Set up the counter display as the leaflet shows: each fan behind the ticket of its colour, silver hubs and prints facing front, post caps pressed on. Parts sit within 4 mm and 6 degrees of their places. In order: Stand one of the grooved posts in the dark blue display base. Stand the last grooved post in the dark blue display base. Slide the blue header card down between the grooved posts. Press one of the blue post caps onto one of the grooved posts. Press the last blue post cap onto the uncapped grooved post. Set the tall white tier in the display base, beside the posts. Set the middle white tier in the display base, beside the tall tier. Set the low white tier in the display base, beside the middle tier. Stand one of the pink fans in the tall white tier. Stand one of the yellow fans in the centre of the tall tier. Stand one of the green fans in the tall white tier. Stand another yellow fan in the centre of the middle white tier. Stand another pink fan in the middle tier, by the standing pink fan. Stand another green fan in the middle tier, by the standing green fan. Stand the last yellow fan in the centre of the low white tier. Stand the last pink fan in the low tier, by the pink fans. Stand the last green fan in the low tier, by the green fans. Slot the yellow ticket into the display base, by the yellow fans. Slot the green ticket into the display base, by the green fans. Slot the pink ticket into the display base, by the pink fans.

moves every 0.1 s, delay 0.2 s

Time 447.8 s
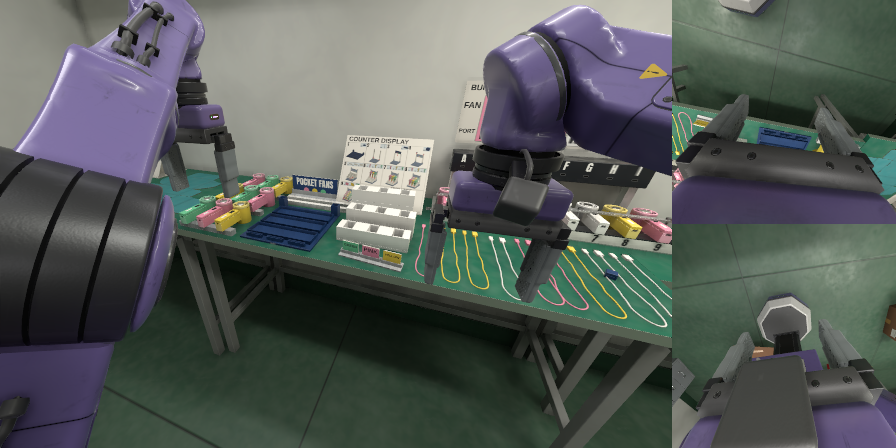C527 R541553311500600500596500471094e588523246 L444538352500600500404500529094e463519279 E517527

hold
R500499500 L500499500
R500496500e500496500 L500496500e500496500
R500492500e500492500 L500492500e500492500
R500488500e500488500 L500488500e501488500
R500484500e500484500 L500484500e501484500
R500480500e500480500 L500480500e501480500
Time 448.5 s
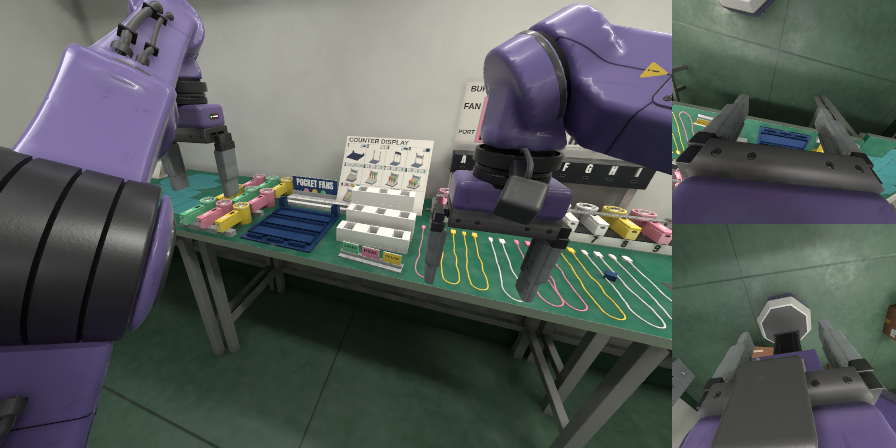C527 R541553311500600500596500471094e588523246 L444538352500600500404500529094e463519279 E517527

R500476500e500476500 L500476500e499476500
R500472499e499474500 L500472499e497474500
R500469499e497473499 L500468499e494473501
R500471500e498474500 L500471500e496474501
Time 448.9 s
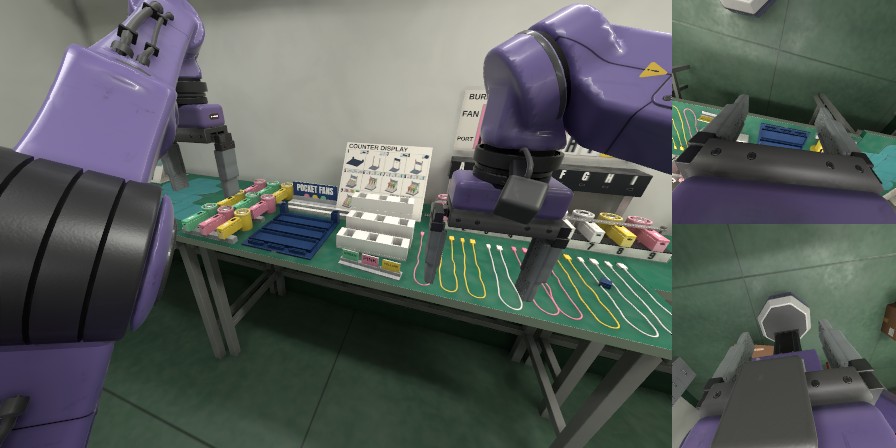C527 R541553311500600500596500471094e588525246 L444538352500600500404500529094e463521279 E517527

R500473500e499474500 L500473500e498475501
R500475500e500475500 L500475500e500475500
R500475500e500475500 L500474500e500475500
R500474500e500475500 L500474500e500475500
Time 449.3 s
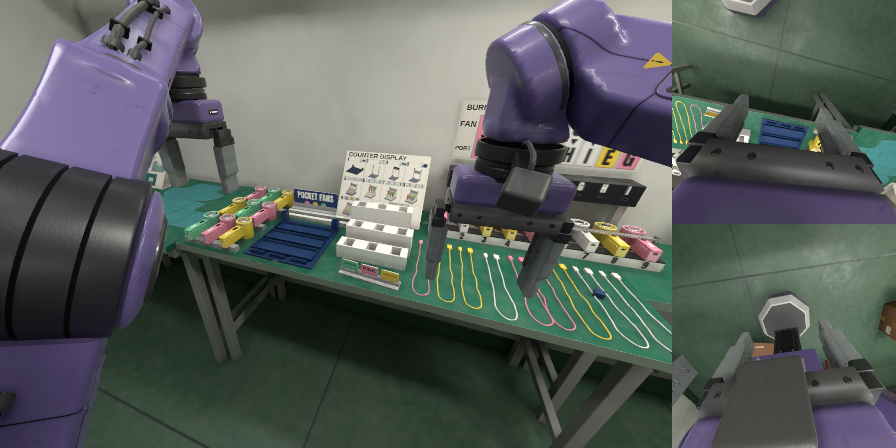C527 R541551311500600500596500471094e587524246 L444537352500600500404500529094e462520279 E517527

R500475500e500475500 L500475500e501475500
R500475500e500475500 L500475500e500475500
R500476500e501475500 L500476500e501475500
R500474500e500475500 L500474500e500474500
